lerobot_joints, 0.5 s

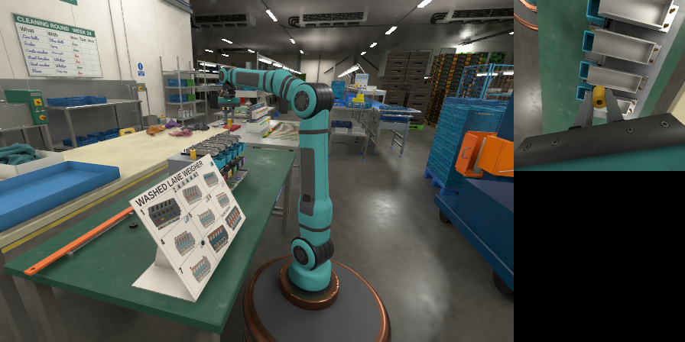R joints -25 2 84 0 94 29, 616 263 329, -1 1 -100, 7 100 0, 21. Base. Camera -708 437 531, 91 -23 -34, -24 -97 2
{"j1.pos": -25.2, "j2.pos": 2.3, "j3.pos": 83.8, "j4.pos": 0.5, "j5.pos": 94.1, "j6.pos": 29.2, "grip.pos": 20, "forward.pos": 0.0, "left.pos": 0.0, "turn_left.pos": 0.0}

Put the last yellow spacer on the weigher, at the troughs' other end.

{"j1.pos": -20.0, "j2.pos": 14.4, "j3.pos": 66.7, "j4.pos": 0.2, "j5.pos": 98.9, "j6.pos": 19.3, "grip.pos": 11, "forward.pos": 0.0, "left.pos": -0.1, "turn_left.pos": 0.0}
